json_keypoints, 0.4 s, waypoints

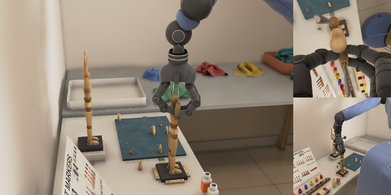R 620 73 252, -2 -4 -100, -99 -11 3, 10, tips 0 -17 158, 15 14 160, -15 15 160. Camera 471 1027 709, 23 -89 -39, -97 -26 2
{"arm": {"points": [623.1, 78.4, 372.0, 635.2, 74.6, 251.7, 605.6, 71.5, 252.5], "thumb": [0.0, -17.4, 158.3], "index": [15.2, 14.3, 160.2], "middle": [-15.2, 15.4, 160.2]}}

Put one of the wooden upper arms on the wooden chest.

{"arm": {"points": [623.2, 78.3, 371.7, 640.6, 75.0, 251.3, 600.3, 70.8, 252.4], "thumb": [0.0, -22.5, 158.3], "index": [15.2, 21.2, 160.2], "middle": [-15.2, 21.3, 160.2]}}
